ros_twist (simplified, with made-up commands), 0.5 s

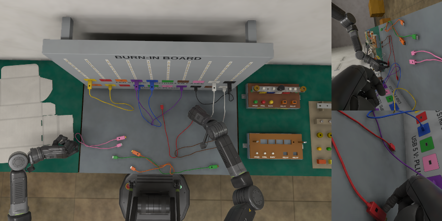R 553 -228 15, 34 -17 -93, 44 90 0, 8, tips 14 31 124, 15 62 125, 6 45 63, -10 43 56, -22 42 51. L 410 355 163, 73 -34 -59, 42 91 0, 16, tips 17 -25 106, 17 -69 108, 6 -43 74, -10 -40 66, -21 -39 60. Base. Camera 402 -62 1275, 13 -1 -99, 1 -100 1

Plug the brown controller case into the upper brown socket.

right_twist: {linear: {x: 0.000, y: 0.000, z: 0.000}, angular: {x: 0.00, y: 0.00, z: 0.00}}
right_gripper: {position: 0.016}
right_thumb: {thumb_x: 0.002, thumb_y: -0.013, thumb_z: 0.000}
right_index: {index_x: 0.000, index_y: 0.014, index_z: -0.001}
right_middle: {middle_x: 0.000, middle_y: -0.002, middle_z: 0.008}
right_ring: {ring_x: 0.000, ring_y: -0.005, ring_z: 0.008}
right_little: {little_x: -0.001, little_y: -0.002, little_z: 0.006}
left_twist: {linear: {x: 0.000, y: 0.000, z: 0.000}, angular: {x: 0.00, y: 0.00, z: 0.00}}
left_gripper: {position: 0.016}
left_thumb: {thumb_x: 0.000, thumb_y: 0.000, thumb_z: 0.000}
left_index: {index_x: 0.000, index_y: 0.000, index_z: 0.000}
left_middle: {middle_x: 0.000, middle_y: 0.000, middle_z: 0.000}
left_ring: {ring_x: 0.000, ring_y: 0.000, ring_z: 0.000}
left_little: {little_x: 0.000, little_y: 0.000, little_z: 0.000}
cmd_vel: {linear: {x: 0.000, y: 0.000}, angular: {z: 0.000}}
